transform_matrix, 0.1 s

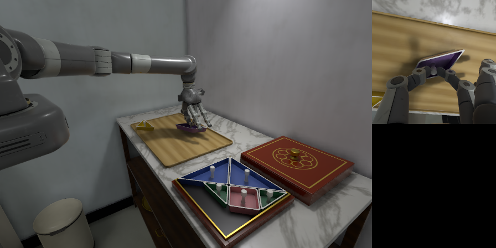R 745 133 877, 0 -3 -100, -15 -99 3, 10, tips 0 -19 175, 30 111 168, 0 15 178, -30 111 168. Camera 86 -511 1241, 64 67 -38, 70 -71 -5
matrix: 0.988 -0.152 -0.002 0.745 -0.152 -0.988 -0.027 0.133 0.002 0.027 -1.000 0.877; gripper: 0.010; thumb: 0.000 -0.019 0.175; index: 0.030 0.111 0.168; middle: 0.000 0.015 0.178; ring: -0.030 0.111 0.168

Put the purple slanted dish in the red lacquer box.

matrix: 0.986 -0.165 -0.003 0.734 -0.165 -0.986 -0.027 0.122 0.002 0.027 -1.000 0.906; gripper: 0.000; thumb: 0.000 -0.010 0.172; index: 0.030 0.110 0.169; middle: 0.000 0.000 0.172; ring: -0.030 0.104 0.172
